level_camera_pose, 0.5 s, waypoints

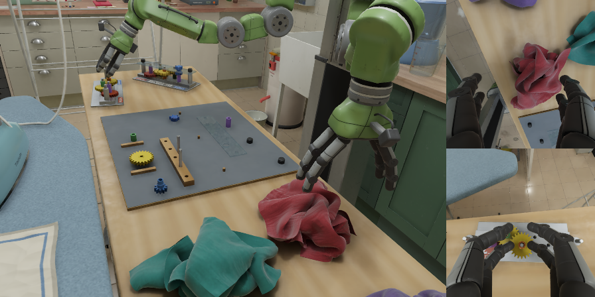R -399 366 1168, -55 81 -19, -32 0 95, 22, tips 18 -19 146, 18 19 147, -18 19 147, -18 -19 147. L 231 332 493, 0 100 0, -100 0 -9, 126, tips 18 74 147, 18 -74 147, -18 -74 147, -18 74 147. Base. Camera 454, 2 49 87, 100 -4 0
R400591542445581481468500595022t500500500i500500500m500500500r500500500 L558583373500600500400500491126t500500500i500500500m500500500r500500500 B500500500

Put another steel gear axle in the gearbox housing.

R420583509450581471450500587022t500501501
